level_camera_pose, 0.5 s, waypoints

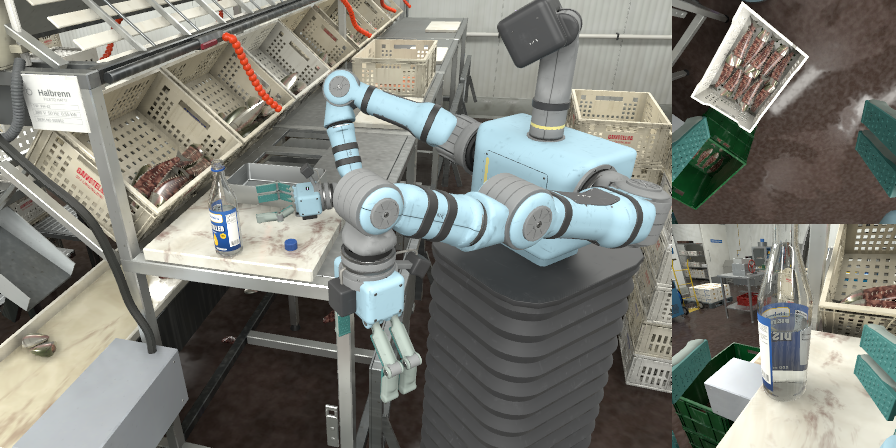R -200 556 1127, -99 7 -12, -12 0 99, 119. L 27 494 534, 0 100 0, 49 0 -87, 120. Camera 708, -1 48 88, 100 3 0
R450639532401507488488500599119 L507623384500600500549500413120

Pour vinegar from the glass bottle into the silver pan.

R441640531401507489489500599101
